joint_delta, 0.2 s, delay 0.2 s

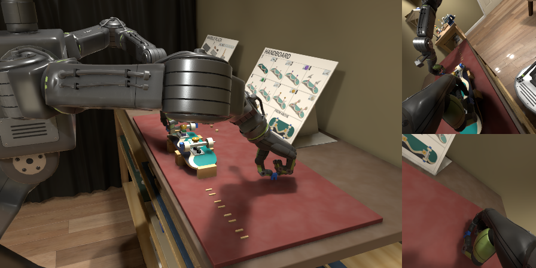R joints 97 45 -115 101 52 -59 83, 558 -217 20, 0 1 -100, 99 -17 0, 3, tips 18 33 106, 18 58 108, 7 44 72, -10 40 64, -21 39 57. L joints 102 50 -109 127 94 -40 -13, 358 75 78, 7 1 -100, -9 100 0, 10, tips 18 -30 106, 17 -65 108, 6 -44 74, -10 -41 66, -21 -40 58. Torso joints 400. Base. Camera 136 -851 425, 31 88 -36, 94 -34 -1

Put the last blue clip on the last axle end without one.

R518508509511524497466497t500504497i501493497m500500495r500500495l500500497 L516504514501523483520501t500501500i500500500m500500499r500500501l500501501 B500500500
